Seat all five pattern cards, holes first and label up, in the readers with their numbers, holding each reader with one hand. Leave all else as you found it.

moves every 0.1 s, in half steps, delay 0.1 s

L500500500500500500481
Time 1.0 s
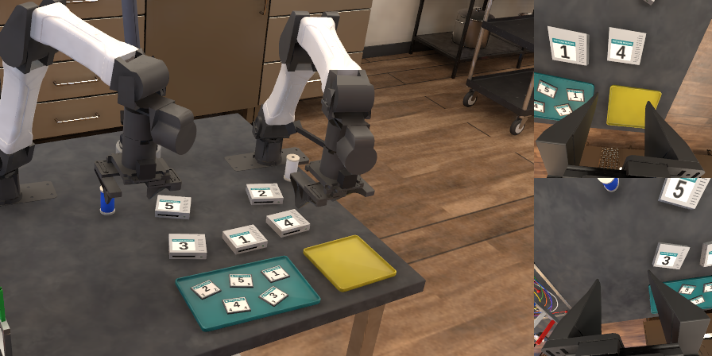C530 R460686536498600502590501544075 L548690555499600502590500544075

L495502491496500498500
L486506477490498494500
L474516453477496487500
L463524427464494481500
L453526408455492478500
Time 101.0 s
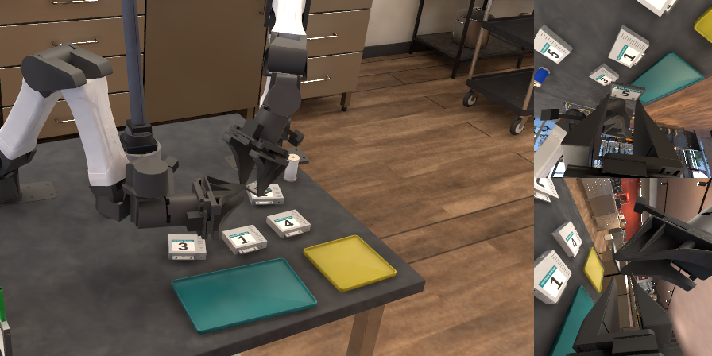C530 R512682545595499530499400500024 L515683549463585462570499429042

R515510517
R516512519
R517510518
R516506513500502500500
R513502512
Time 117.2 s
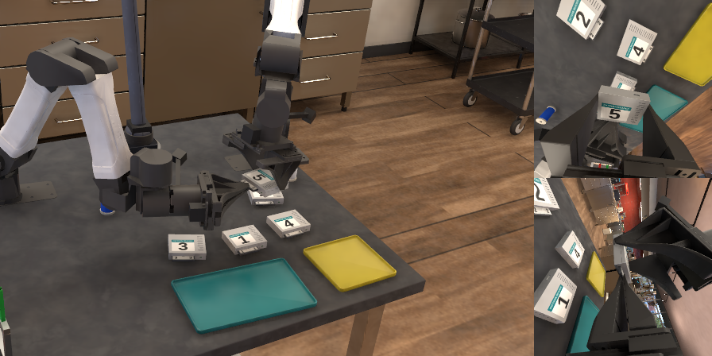C530 R514684553597499523499400499002 L525684561488599489565499424069

R503496503 L496500494
hold
R502498501500500500500 L500498500500500500500
hold
hold
R500498500 L499498502
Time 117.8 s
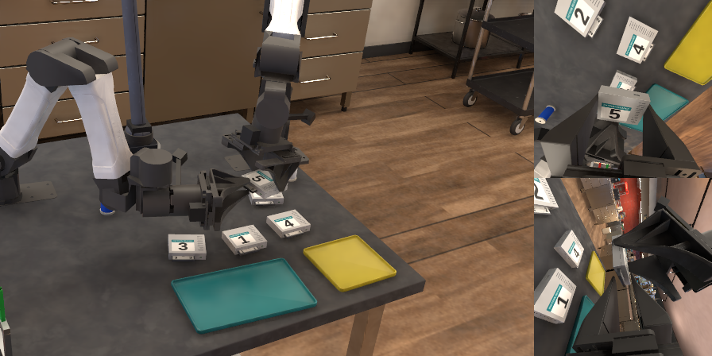C530 R515683553597499523499400499024 L524684560487598488565499424069

R489498489 L507498514500496500500
R477498478 L505500524500492500500
R456498448 L466510521499476502500
R440496420 L419522508499460502500
R431494399 L386534495499448502500
R429494392 L372538487499444502500
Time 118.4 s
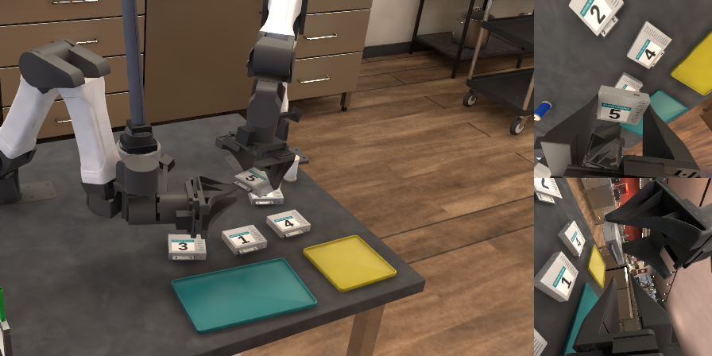C530 R507684544597499523499400499024 L518687563488598486575500434069

R432490386 L368538485499442502500
R433494382 L367536487500440500500
R435498383 L368532485500440500500
R437504388 L369532484499442502500
R443504406 L376536482499446502500
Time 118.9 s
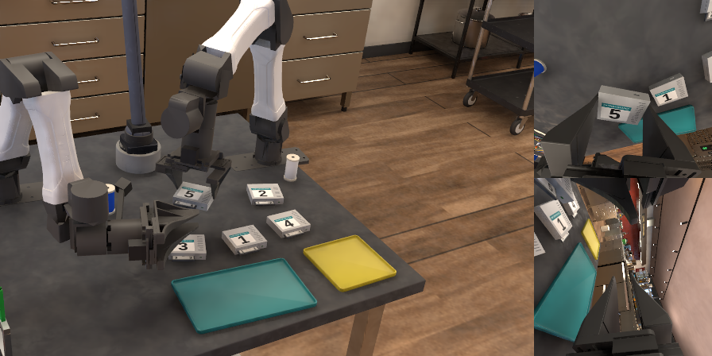C530 R491682516597498523498400500024 L487696560495598482598501478069

R451504429 L391540486499452502500
R463502448 L424550491499466502500
R476502464 L456556497500482500500
R487502480 L479552498
L493542495498498499500
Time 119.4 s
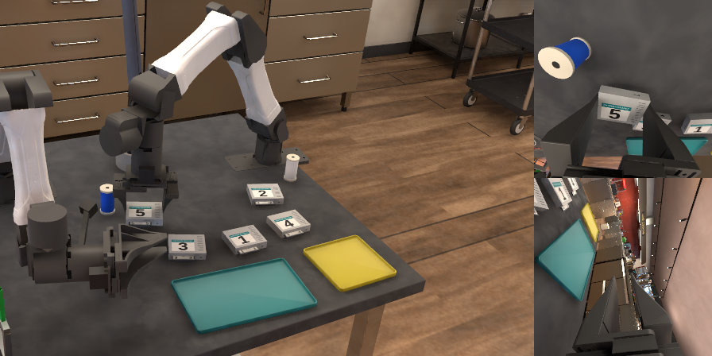C530 R480683499597498523498400500024 L464707558500598482599502513069

L501530498
L503522499
L500514500
L500510500
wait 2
L500500500500500500500
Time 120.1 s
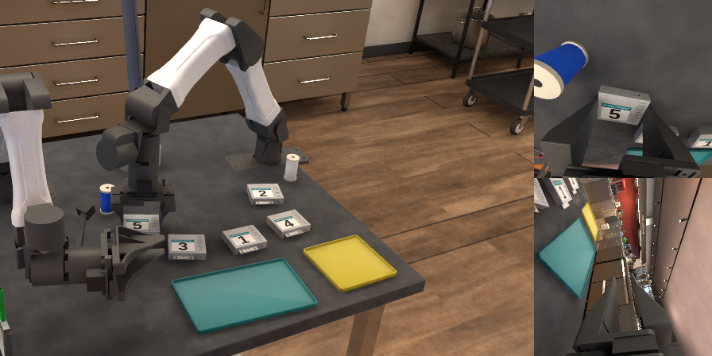C530 R480683499597498523498400500024 L464713557500598481599502514069

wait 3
R488494497 L501500498500500500510
R476484495
R466474493 L499494497
R463468491 L499486497
R463466491 L498470499
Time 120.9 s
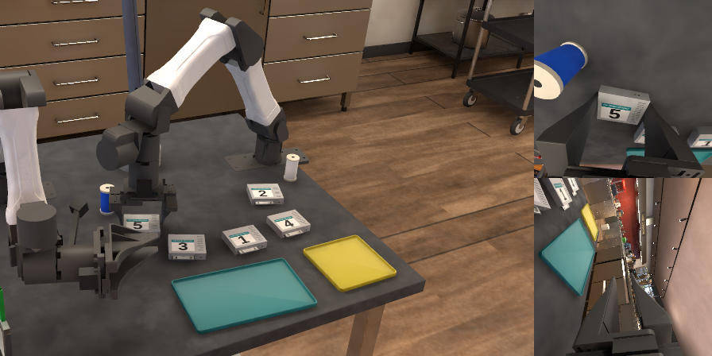C530 R476681498597499523499400499024 L464713557500598482599502514075

R462466493 L501452503
R467472495 L503428508
R475480498 L500412517
R485488500 L500416528
L499430539
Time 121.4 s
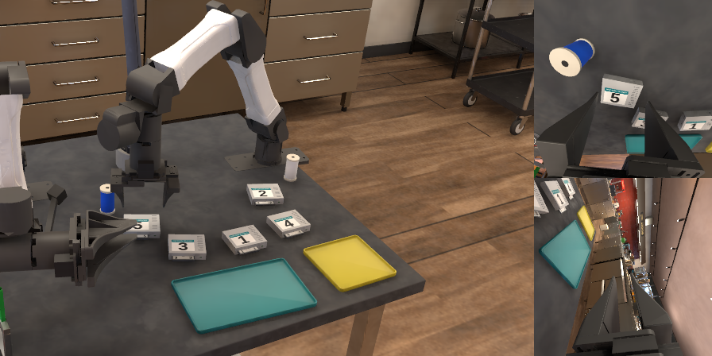C530 R468674496597499523499400499024 L464699560501598482599502514075

L503450536
L502466522
L501480509
hold
hold
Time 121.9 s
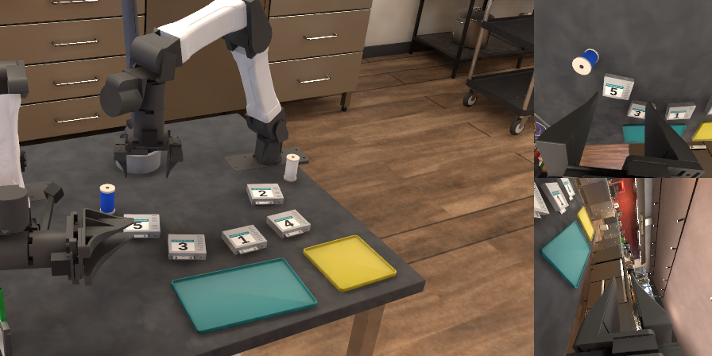C530 R468674496597499523499400499024 L464690566501598482599502514075

hold
hold
hold
hold
hold
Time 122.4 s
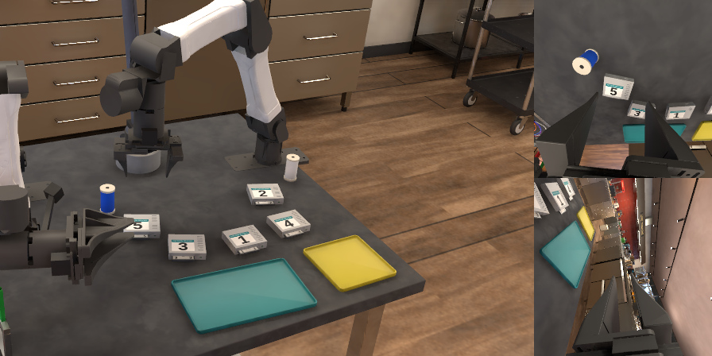C530 R468674496597499523499400499024 L464690566501598482599502514075

hold
hold
hold
hold
hold
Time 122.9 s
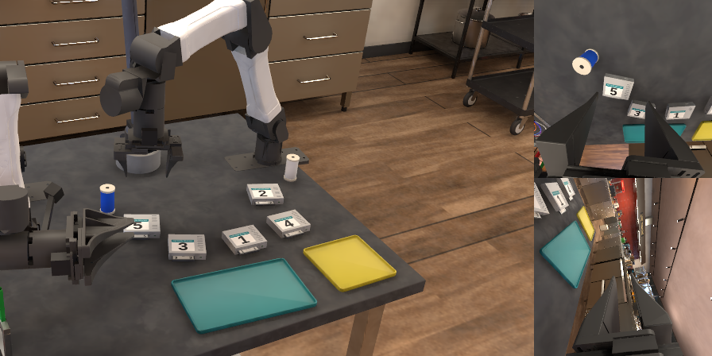C530 R468674496597499523499400499024 L464690566501598482599502514075

done
